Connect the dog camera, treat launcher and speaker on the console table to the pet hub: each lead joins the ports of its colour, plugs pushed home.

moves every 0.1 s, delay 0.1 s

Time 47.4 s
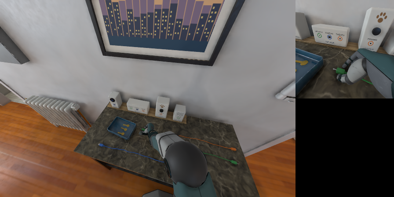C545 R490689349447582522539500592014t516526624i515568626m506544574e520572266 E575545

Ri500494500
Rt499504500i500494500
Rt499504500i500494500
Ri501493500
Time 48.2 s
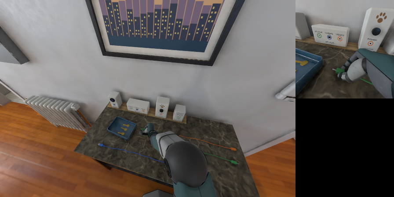C545 R490689349447582522539500592004t516532625i516558626m506544574e520572266 E575545

Rt501519493i503482492m500500497
R501501500i503482493m500500497
Rt501518494m500500497
Rm500500497
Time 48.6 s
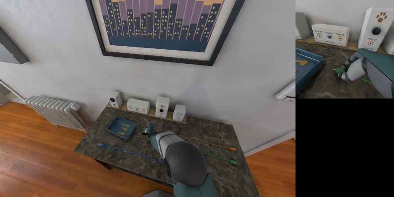C545 R490689349447582522539501592002t516533624i518558626m506544570e520572266 E575545

Ri500481492m500500497
hold
Rm500500497
hold
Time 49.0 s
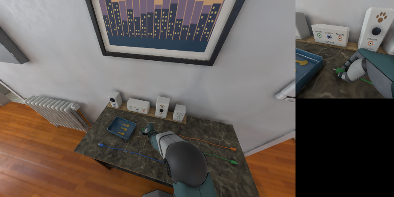C545 R490689349447582522539500592002t516533624i516557626m506544566e520572266 E575545

R500500499t502518494m500500497
R500492499
R500482500
R501474500t501513496i502487495m500501499
R501472500t501508498i502492497m500501499
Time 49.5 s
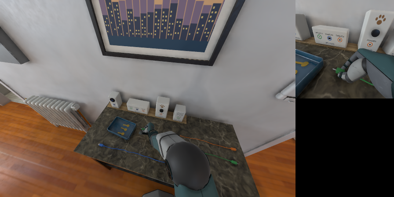C545 R490686348447582522539501592002t516533624i516557626m506544564e520569264 E575545

R500472500
R500472499
R500473499
R500475500
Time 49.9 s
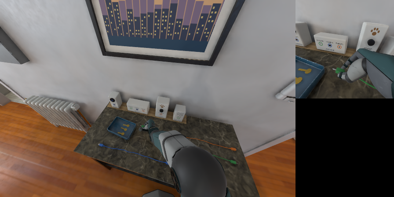C545 R490673348447582522539500592004t516532624i517558626m506545563e522560257 E575545

R500484500
hold
hold
hold
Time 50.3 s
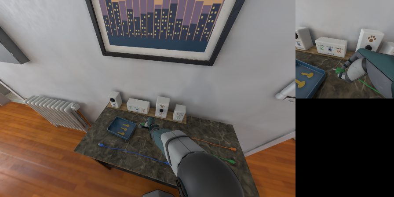C545 R490667348447582522540501592004t516532624i517558626m506545563e523558255 E575545

B498500499
R500500500501500500500 B492500493
B483500485
B473501477
